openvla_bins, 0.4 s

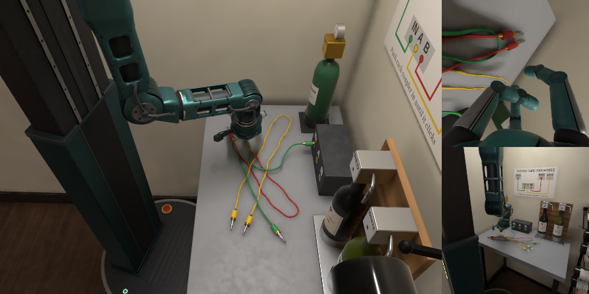R 83 -78 1110, 9 -8 99, 4 -100 -9, 40, tips 0 29 106, 24 14 153, -24 14 152. Base. Camera 1636, -3 -65 -76

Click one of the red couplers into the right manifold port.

112 133 144 126 93 87 68 128 128 128 128 128 128 128 128 128 128 128 128
